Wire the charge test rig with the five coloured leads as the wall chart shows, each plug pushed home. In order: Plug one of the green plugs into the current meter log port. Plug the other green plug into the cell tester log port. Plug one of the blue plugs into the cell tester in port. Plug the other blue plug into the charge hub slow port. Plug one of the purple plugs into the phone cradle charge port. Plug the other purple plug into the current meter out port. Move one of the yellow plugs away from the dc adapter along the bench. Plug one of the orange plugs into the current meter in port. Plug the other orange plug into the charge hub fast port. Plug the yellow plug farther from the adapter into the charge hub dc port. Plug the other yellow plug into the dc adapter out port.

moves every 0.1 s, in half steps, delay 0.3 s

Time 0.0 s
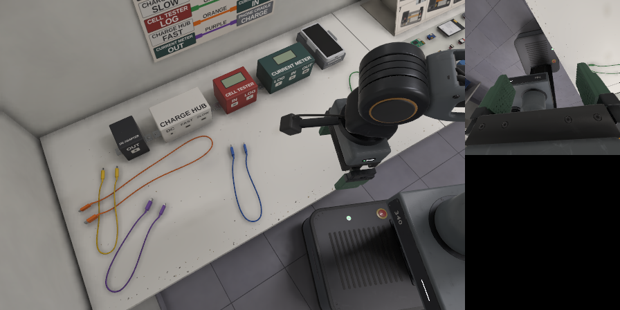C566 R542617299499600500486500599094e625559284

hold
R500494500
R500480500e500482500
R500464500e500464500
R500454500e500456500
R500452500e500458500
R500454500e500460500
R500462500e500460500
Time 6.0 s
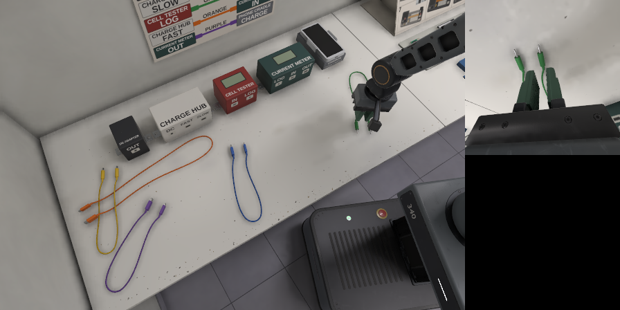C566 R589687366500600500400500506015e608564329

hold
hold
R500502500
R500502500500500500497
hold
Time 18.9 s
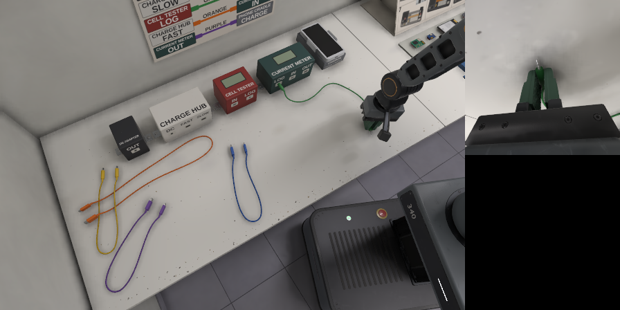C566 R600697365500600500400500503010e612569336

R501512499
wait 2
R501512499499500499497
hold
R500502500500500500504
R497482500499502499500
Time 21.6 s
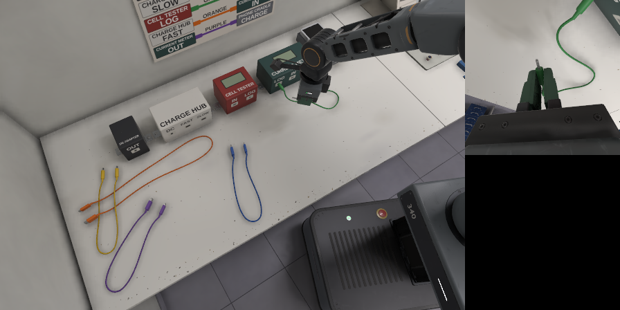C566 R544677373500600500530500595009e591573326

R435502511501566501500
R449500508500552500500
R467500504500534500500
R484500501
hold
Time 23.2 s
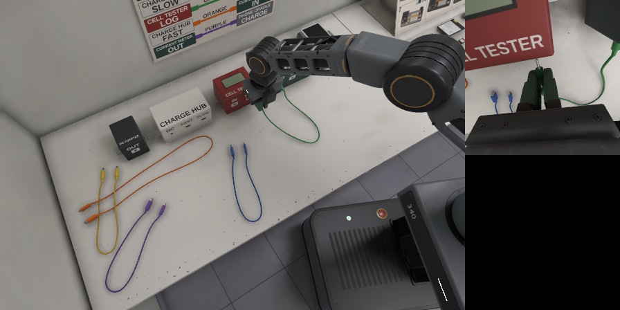C566 R514684374500600500588500548009e574598328

R494502511
R494500511
R493498513
hold
hold
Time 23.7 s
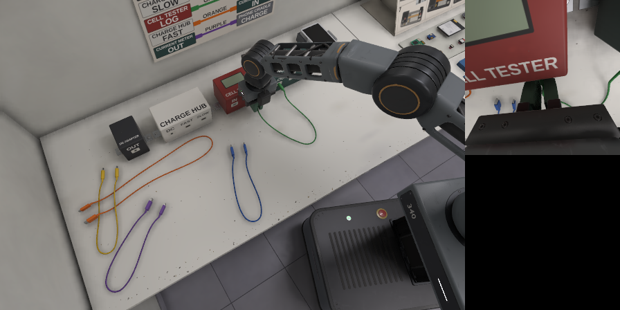C566 R511687376500600500588500548009e573603329

hold
R494498508
R491498514
R489498520
R487498521
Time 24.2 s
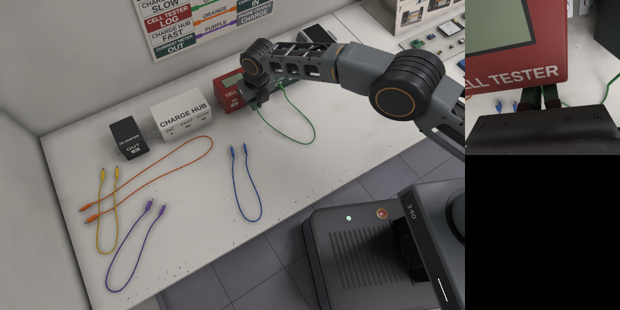C566 R510687377500600500588500548009e572606329

R489500520
hold
hold
R496498507
R499498499
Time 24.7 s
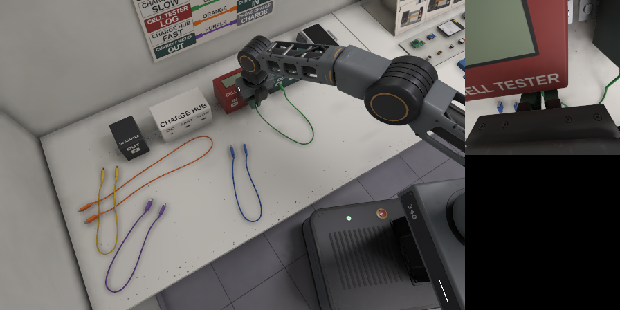C566 R510687378501600499588500548009e572611330

hold
R499498501501500501513
R499498504
hold
hold
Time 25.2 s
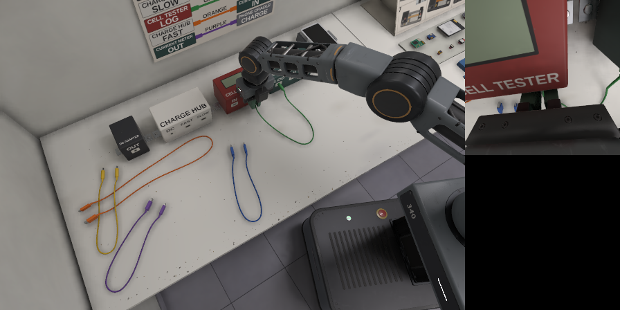C566 R510687378500600500588500548009e572608330

hold
hold
hold
hold
R500478500
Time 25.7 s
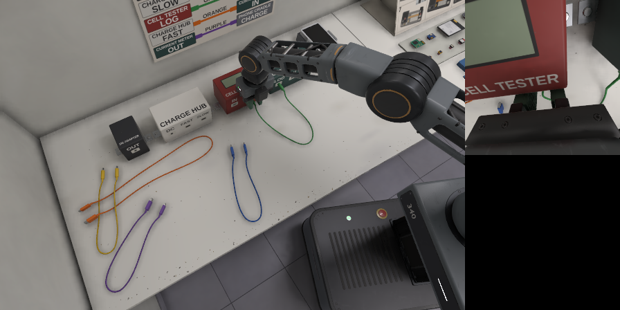C566 R509687379500600500588500548022e572608330

R506456500500502497492
R533444496503510494500
R564448493506518489500
R586466490507524484500
R599488489506530480500
R605498489504532479500
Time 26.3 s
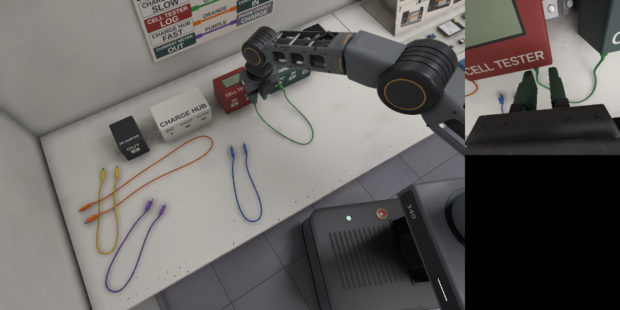C566 R514678378503600502590497544017e574600329

R608500489504530479500
R608500486504530479500
R606500485503532480500
R605500486501532479500
R600500488500530477500
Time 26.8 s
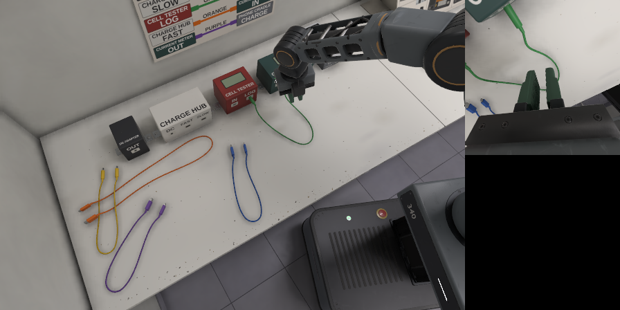C566 R545675375523597503596477514014e585579326

R579500489500524483500
R554500492499516490500
R527500496499508493500
hold
R500500500
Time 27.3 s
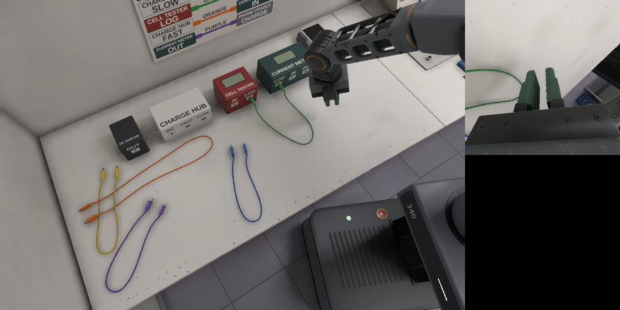C566 R567675372537593497593463492014e591573327

hold
B501500501
B508500506
B521500516
B535501529
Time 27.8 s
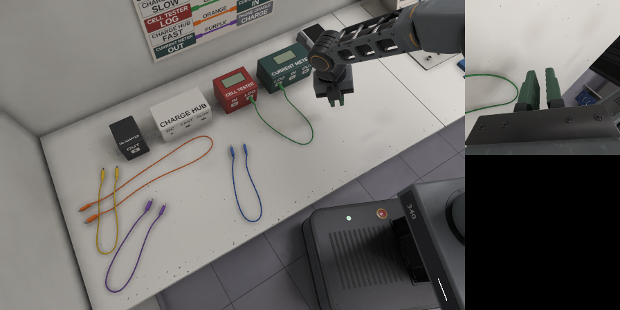C566 R569675372539592496591461490014e592573328

B547502539
R496500498 B554502544
B557502544
B556502543
B550502539
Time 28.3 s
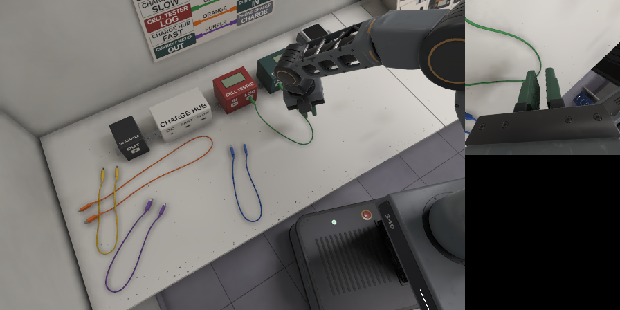C566 R544675360539592499592461499014e575573321

B541501532
B529501522
R504500502 B514501510
R504500502
hold
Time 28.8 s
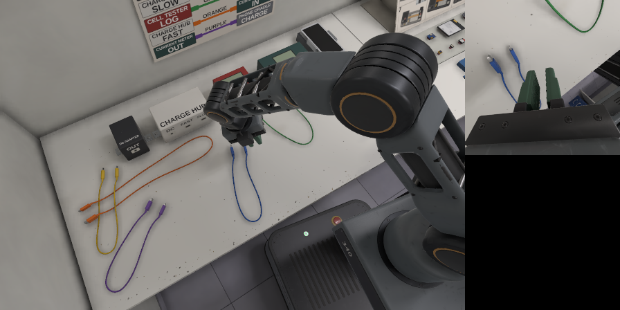C566 R507675339539592505591461512014e542573303

hold
hold
hold
R498518504500498500500 B500500500
R492540507500496500500
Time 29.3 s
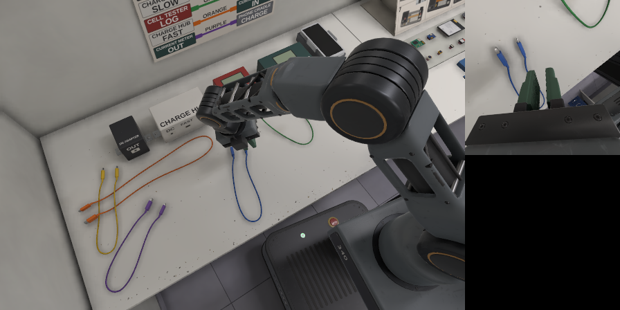C566 R506675337539592506591461513014e539573300

R489562509500494500500
R487572510500492500500
R489564509500494500500
R492546507501496502500
R497530502
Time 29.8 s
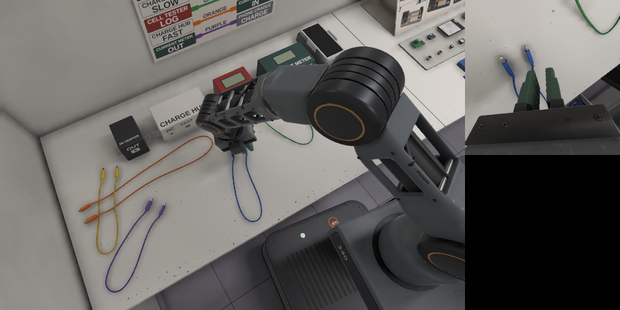C566 R503687339539592507590460517014e533581304

R500520500
R505510501
R513510502498498501500
R516512504
R515512503
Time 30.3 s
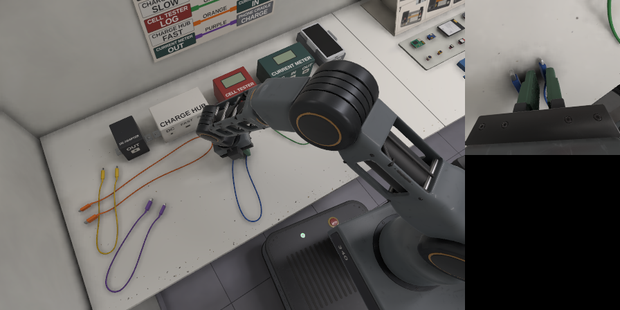C566 R502694340538592509590461518014e531586305

R503510501
R502508499499500498497
hold
hold
R500508500500500500496
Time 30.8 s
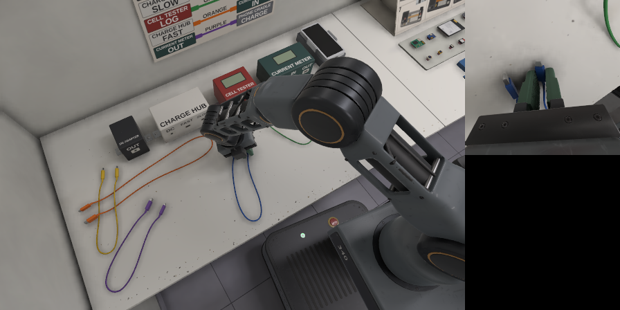C566 R505695341538592508590461519014e532586306

R502508499499500503509
R502508499496502514500
R503508501495502526500
R502510499491500533500
R502512499490500534500
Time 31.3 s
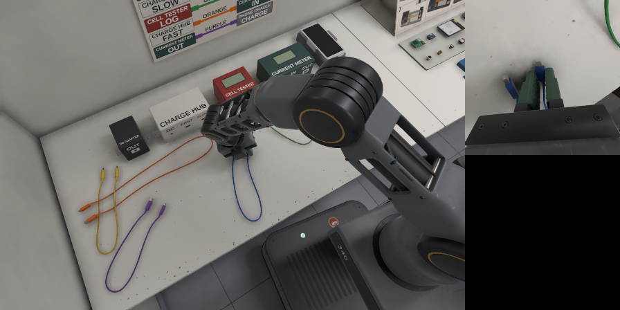C566 R504695341536593508591463519013e532586306

R502512499492500535497
R502512499493500532509
R502510499496500516500
hold
hold
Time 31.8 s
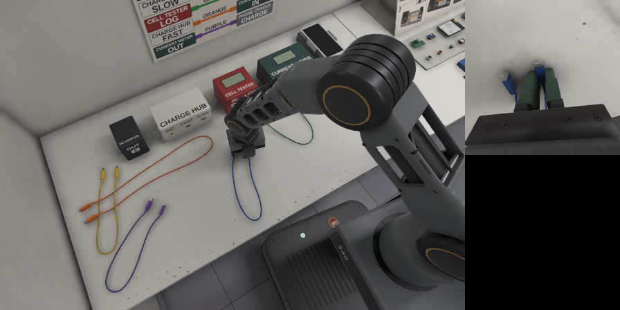C566 R505696341504600501598495521013e539579308

hold
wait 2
R502508499500502500504
hold
R502506499499500498500
hold
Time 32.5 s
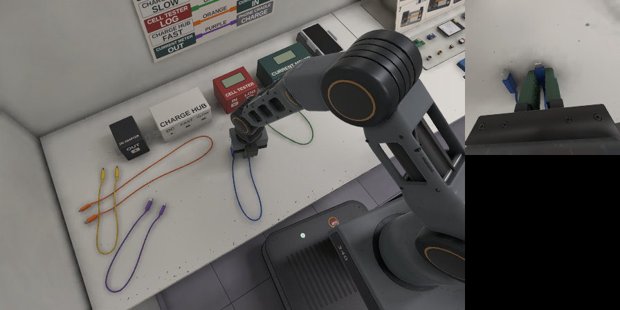C566 R505697341500600500598500521012e541577309

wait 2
R502498499
R502480499
R492454507500492500500
R481430516500482500500
R469424525500476500500
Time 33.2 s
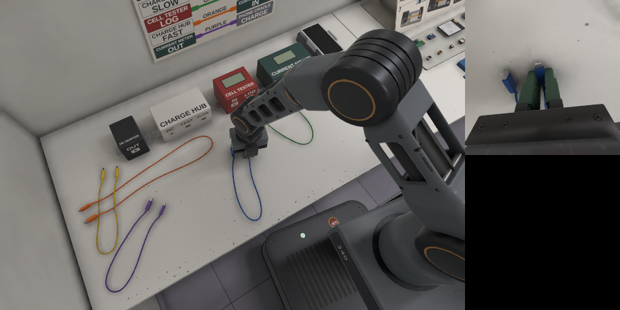C566 R505696341500600500598500521012e541577309

R456430533500474500500
R445448541500474500500
R436474549500480500500
R440494544500486500500
R455500534500490500500
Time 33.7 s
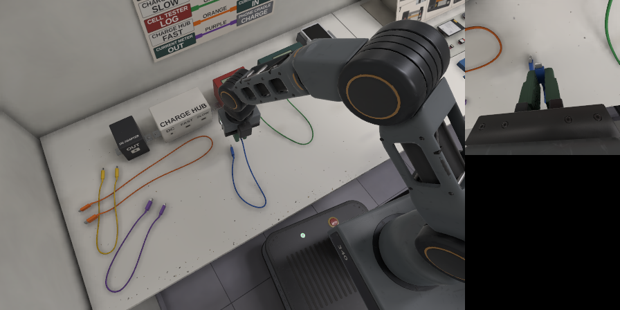C566 R497678347500600500592500539012e544571306

R476500519500494500500
R491500508
hold
hold
R517510513501500502490
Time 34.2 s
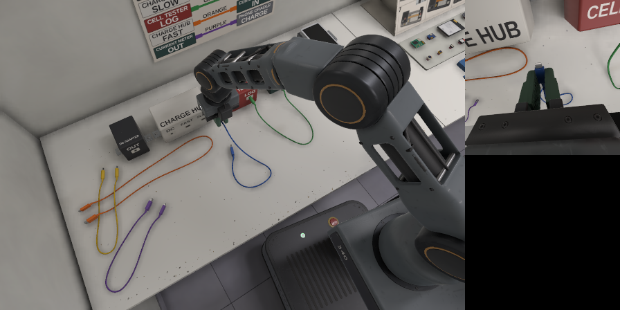C566 R485676356500600500587500549012e539580310

R534520526
R550530538
R556534544
R548534539
R532532530
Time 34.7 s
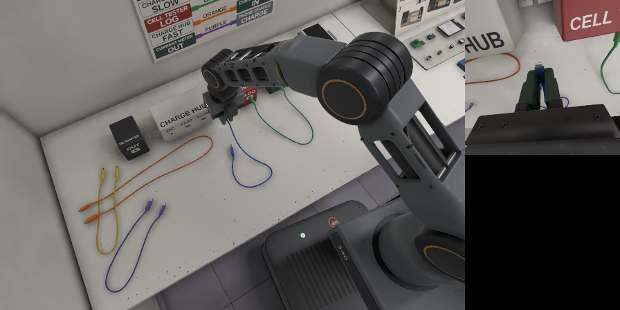C566 R490679360499600500587501549011e540581312

R515526521
R503516517
R496508514
R495502512
R495500512
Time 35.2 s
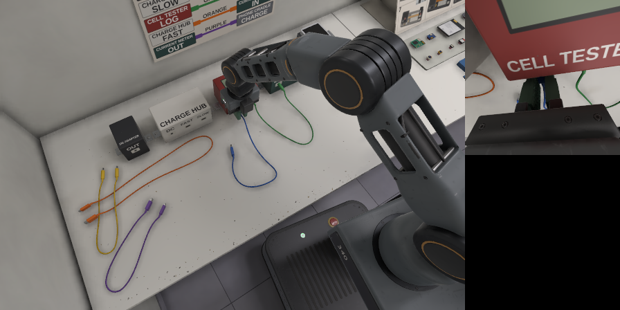C566 R499687369500600500587500549011e544585319

R493500516
hold
hold
hold
hold
